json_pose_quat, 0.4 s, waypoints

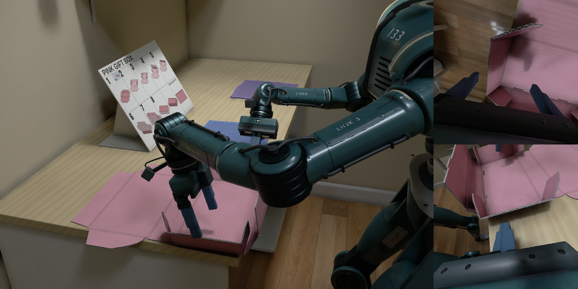R 438 -114 850, 3 75 -66, 100 -4 0, 0. L 473 238 877, -32 7 -95, 1 -100 -8, 110. Base. Camera 221 987 1441, 25 -86 -44, -96 -27 -2
{"right": {"position": [0.438, -0.114, 0.850], "rotation": [0.286, -0.659, -0.631, -0.295], "gripper": 0.000}, "left": {"position": [0.473, 0.238, 0.877], "rotation": [0.037, -0.986, -0.010, 0.160], "gripper": 0.110}, "base": [0.000, 0.000, 0.000]}

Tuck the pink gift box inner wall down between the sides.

{"right": {"position": [0.438, -0.101, 0.842]}, "left": {"position": [0.474, 0.234, 0.842], "rotation": [0.038, -0.986, -0.009, 0.160]}}
